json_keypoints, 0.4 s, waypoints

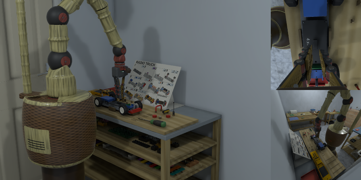R 404 -147 117, 0 0 -100, 95 -31 0, 17. Camera -1469 -1260 697, 85 46 -25, 47 -88 -1
{"arm": {"points": [404.0, -147.4, 236.5, 386.4, -141.6, 116.5, 421.7, -153.1, 116.5]}}

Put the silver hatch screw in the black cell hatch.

{"arm": {"points": [378.1, -309.9, 242.2, 361.3, -306.4, 122.3, 394.0, -311.7, 122.2]}}
